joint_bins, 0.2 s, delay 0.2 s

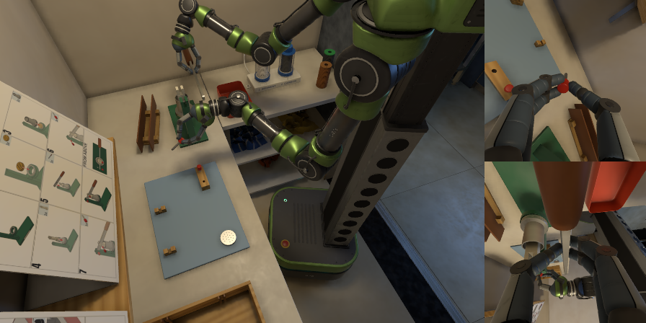R joints 18 33 81 45 -101 160, 612 -275 246, -31 41 -86, -88 -47 9, 2, tips 0 -10 144, 12 8 146, -12 8 146. L joints -40 4 96 -83 -56 -136, 589 70 204, 63 56 -54, 74 -23 63, 6, tips 0 12 145, 12 -10 146, -12 -12 146. Torso joints 692. Base. Camera 293 754 993, 7 -60 -80, -100 -9 -2

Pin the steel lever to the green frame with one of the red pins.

125 137 111 127 136 124 0 128 128 128 128 128 128 128 128 128 107 133 112 112 126 109 0 128 128 128 128 128 128 128 128 128 128 128 128 128
